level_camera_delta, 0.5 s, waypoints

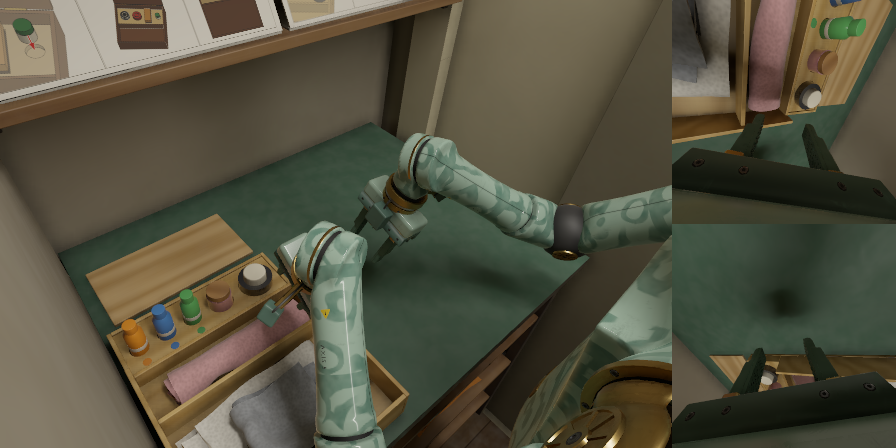R 81 576 559, -35 93 9, 61 29 -74, 54. L -44 572 452, -27 85 46, -53 -53 67, 54. Base. Camera 1495, 3 69 72, 100 -4 0

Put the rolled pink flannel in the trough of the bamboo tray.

R620492590510504487500 L604492578501500494500 B500500500
